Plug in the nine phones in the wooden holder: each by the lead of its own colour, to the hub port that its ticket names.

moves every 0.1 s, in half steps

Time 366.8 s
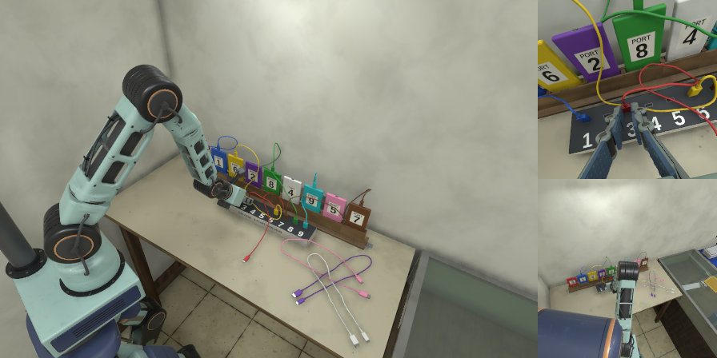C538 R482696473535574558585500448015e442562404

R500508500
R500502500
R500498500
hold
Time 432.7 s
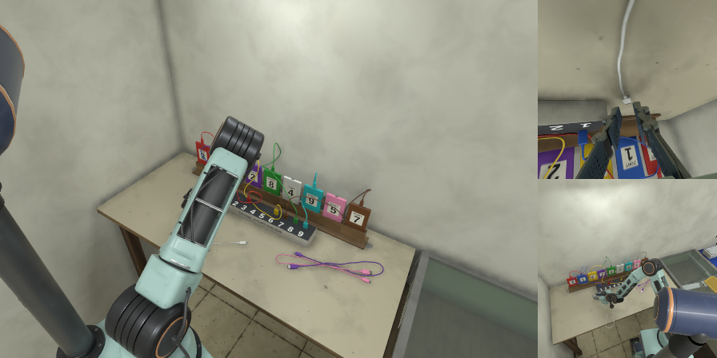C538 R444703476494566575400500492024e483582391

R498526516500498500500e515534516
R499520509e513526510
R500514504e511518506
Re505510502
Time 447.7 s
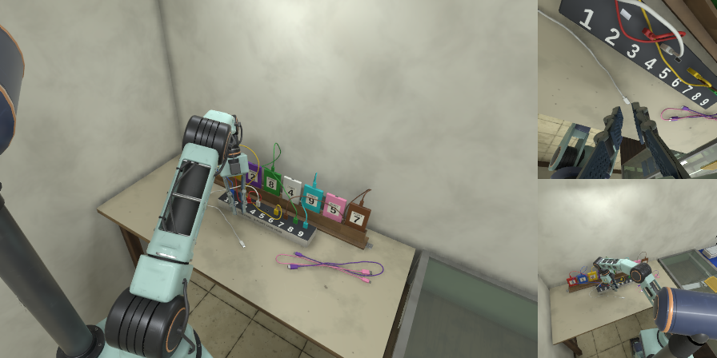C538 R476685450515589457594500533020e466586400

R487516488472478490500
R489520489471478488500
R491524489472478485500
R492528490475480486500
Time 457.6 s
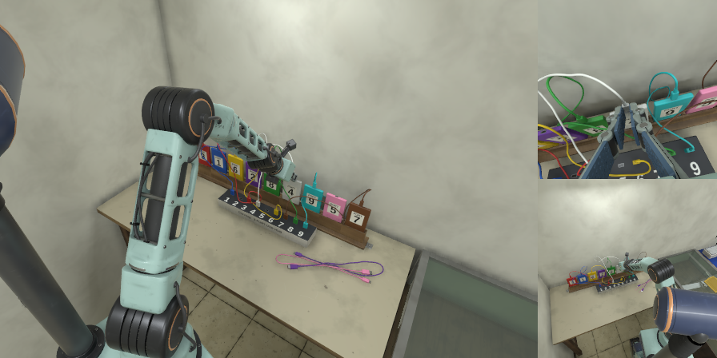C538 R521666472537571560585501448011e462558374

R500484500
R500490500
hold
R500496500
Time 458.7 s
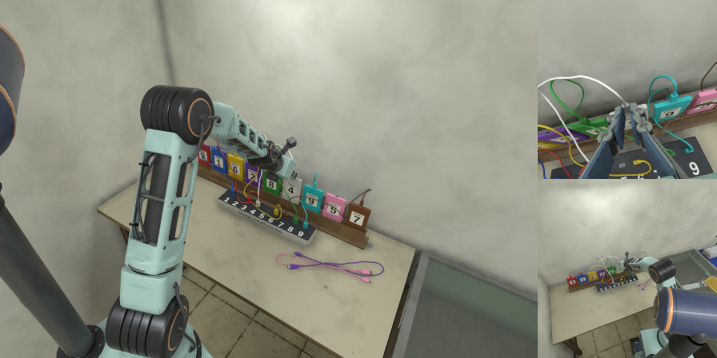C538 R521664472537571561585501448011e462557372

R500506500
R502510499
R500510500
R499504498
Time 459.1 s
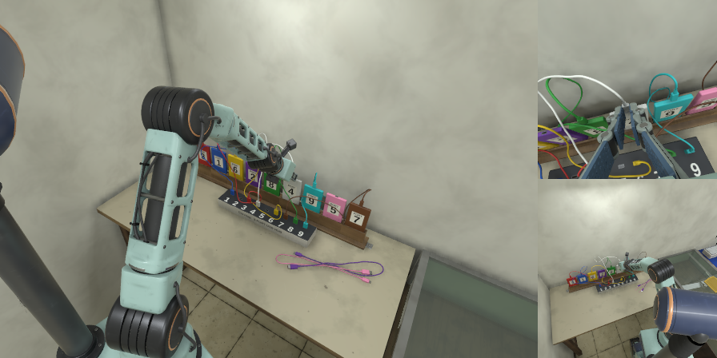C538 R521666472537570561585501448011e462558374

hold
hold
hold
hold
R500504500
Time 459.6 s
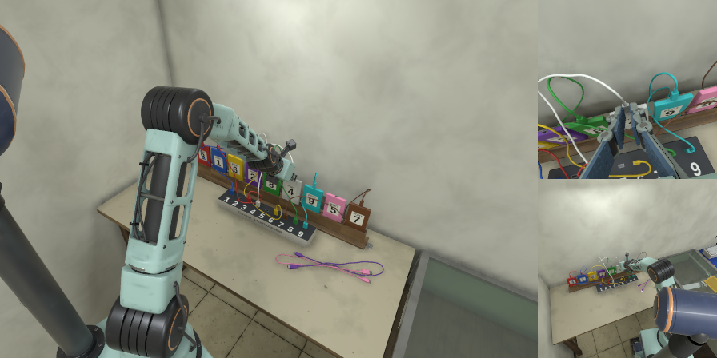C538 R521666472537570561585501448011e462558374

R499508498
R499512498
R499512498
R499514498
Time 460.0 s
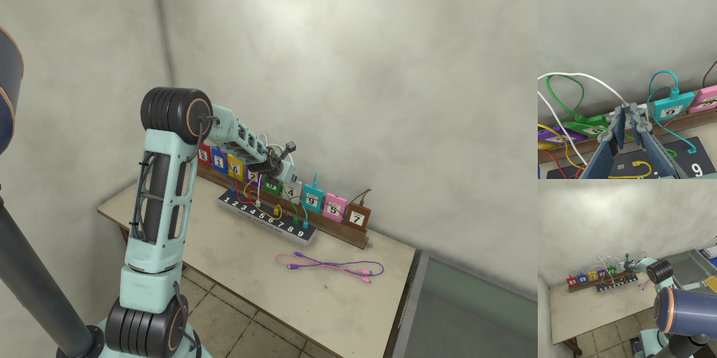C538 R521667472537569562585501448011e461558375

R499516498
hold
hold
R499508498
R500500500
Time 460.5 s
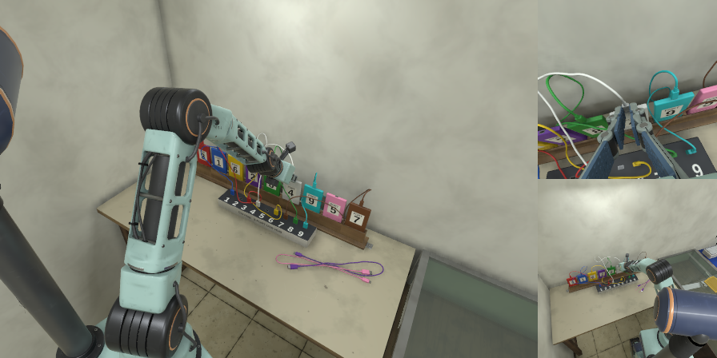C538 R521667472537569562585501448011e461558375

R500494500
R500490500
hold
hold
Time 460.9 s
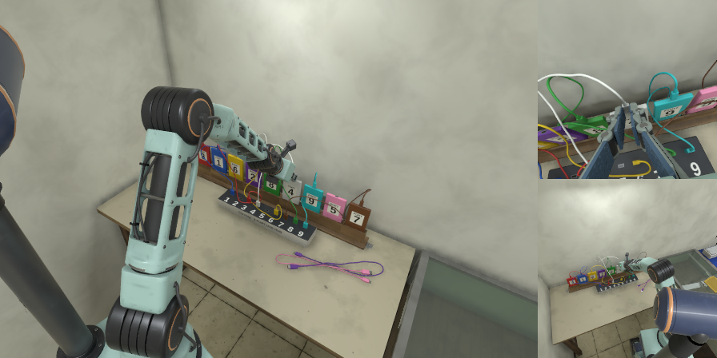C538 R521666472537570561585501448011e462558374

hold
R500498500
R500500500500500500510
R500500500500500500508
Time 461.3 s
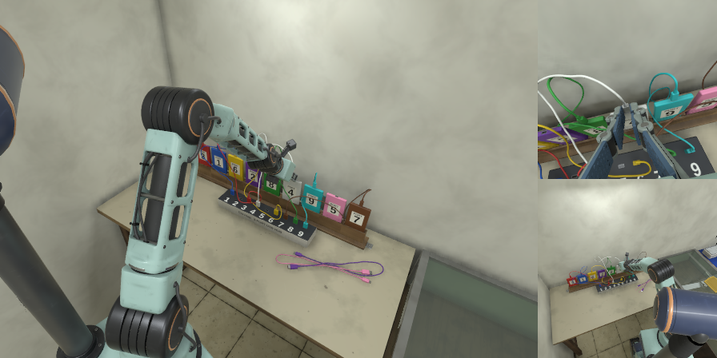C538 R521666472537570561585501448017e462558374

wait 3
R500500500
hold
hold
R494488490
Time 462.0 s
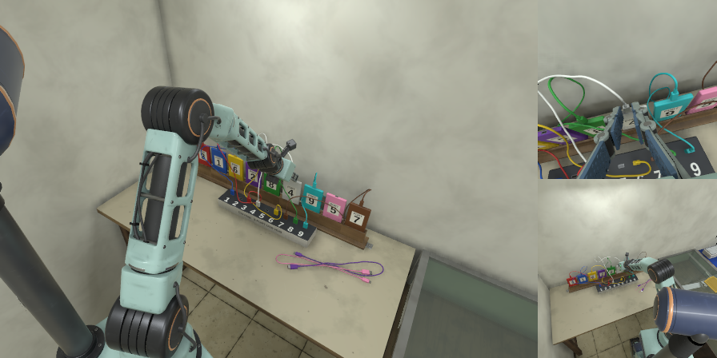C538 R521666472537570561585501448019e462558374

R488476477499500498500
R491468456496498495500
R501470437490496491500
R519484430481490486500
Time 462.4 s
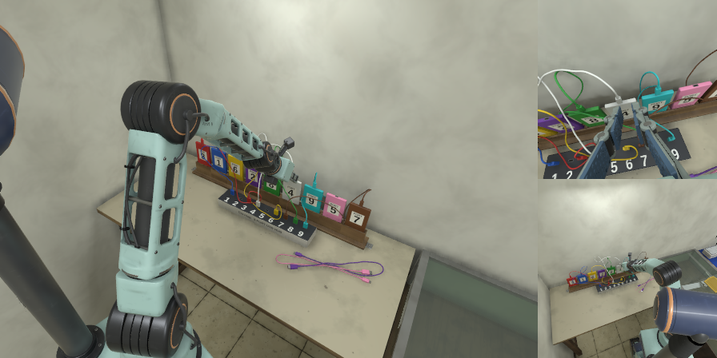C538 R521659461539571558586494450019e458552366

R531500433475486480500
R540512443471486477500
R537514453470486478500
R534514456468486480500
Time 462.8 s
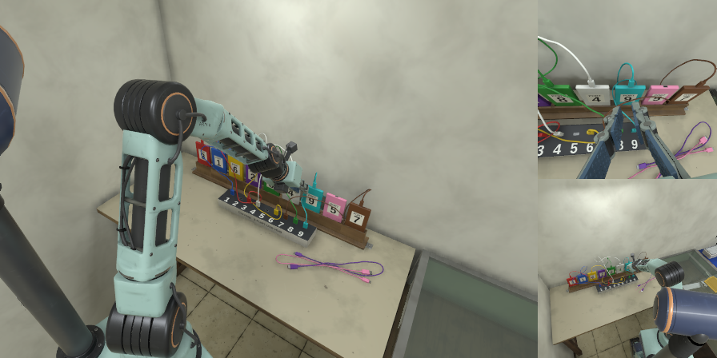C538 R529662449545576547588470464019e457551363

R532514461471486481500
R531514464471484481500
R530514467469484482500
R530512468468484485500
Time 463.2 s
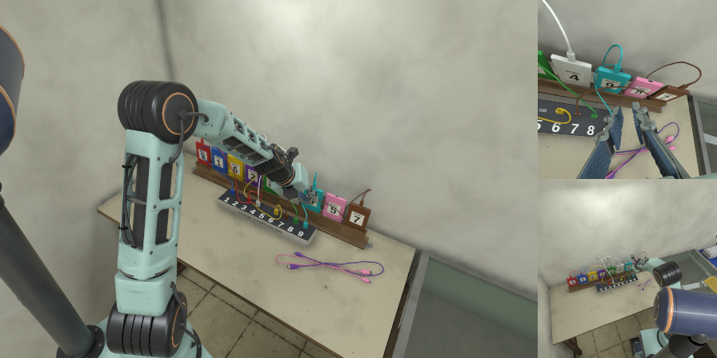C538 R535665441550579536586452484019e457552365

R529512469468484485500
R528512467468484485500
R527512470469484487500
R527512470468484489500
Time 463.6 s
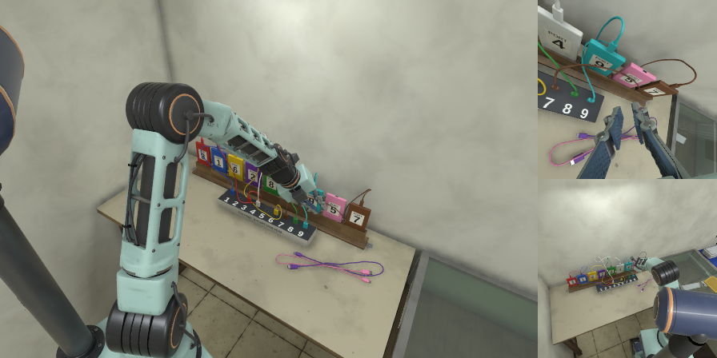C538 R541667435555580523581442507019e458554368

R527512470466484490500
R527512470466482490500
R527512470467482492500
R527512470467484494500
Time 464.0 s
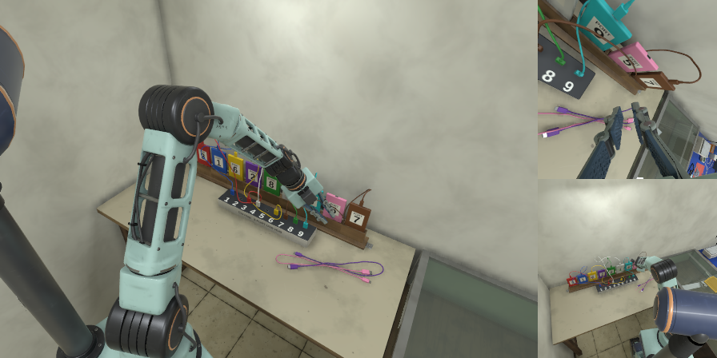C538 R547670428558581510575442533019e462556371

R527512470467484494500
R526514468465484494500
R527514470466484496500
R529512469466484496500
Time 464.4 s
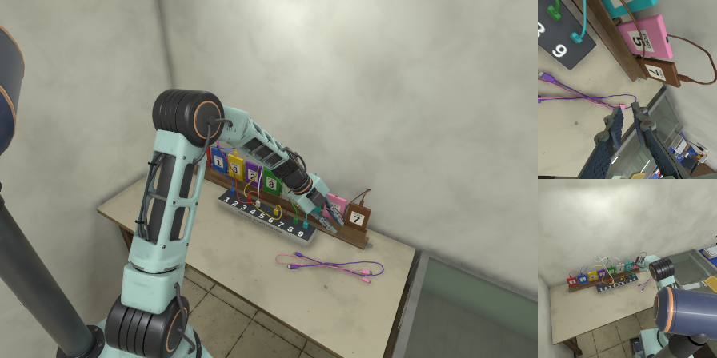C538 R553673421561579497567451556019e466559374

R528514467467484498500
R530514467465484499500
R531516464463484500500
R533522463466484501500
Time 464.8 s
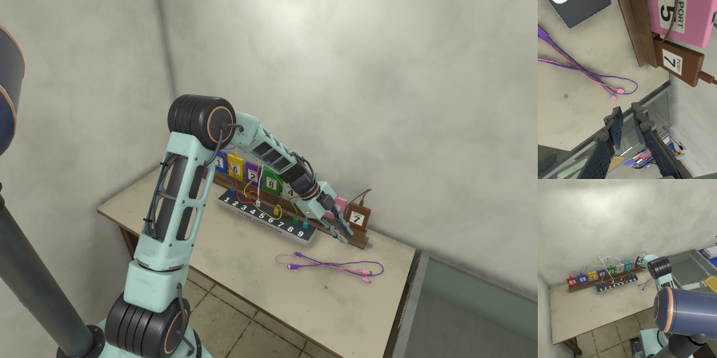C538 R560676414563576484558468575019e470563378

R533528463467484503500
R536536462465484503500
R533546465465486505500
R529558471470488506500
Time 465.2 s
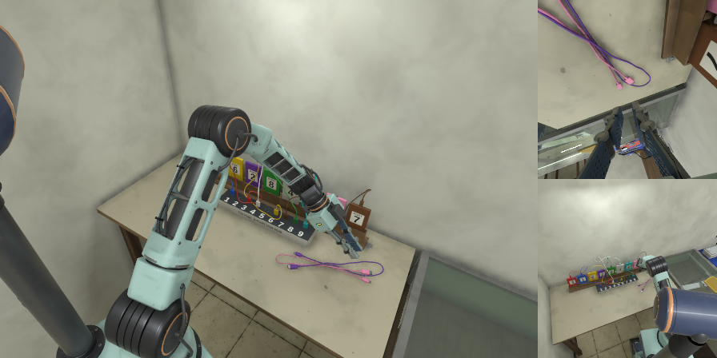C538 R567685406563573472550491586019e477570384

R523564482476490505500
R514558488484492502500
R509546494
R504524499
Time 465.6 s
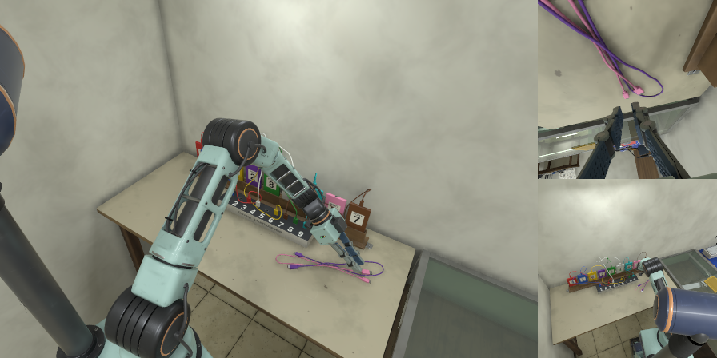C538 R570697404563571467546500589019e481580390

hold
hold
R498500501
hold
hold
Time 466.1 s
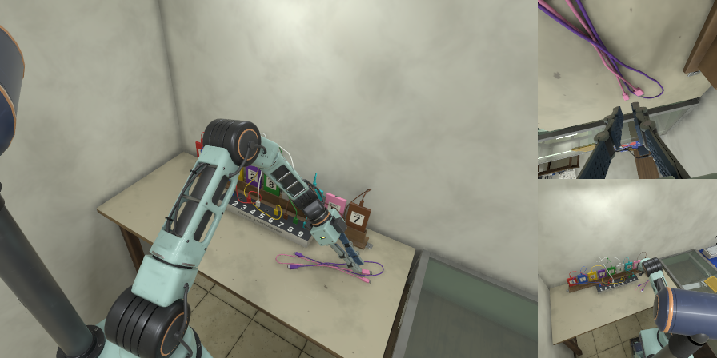C538 R570697404563571468546500589019e481581391

R512508493
R523518487
R529528482501498502500
R527532483
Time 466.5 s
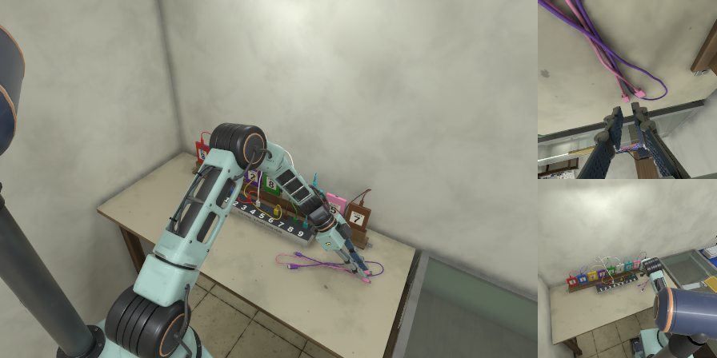C538 R575701401563571468545500589019e484583391

R523532487
R514530492
R507520497
R504514499
